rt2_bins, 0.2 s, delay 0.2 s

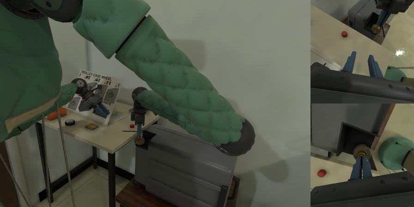R 571 -212 55, 0 1 -100, -93 -37 0, 4. L 601 3 111, 12 -71 -70, -99 -17 0, 34. Base. Camera -261 -534 559, 90 27 -35, 31 -95 7

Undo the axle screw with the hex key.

0 128 128 127 128 128 128 255 128 128 128 128 128 128 177 128 128 128
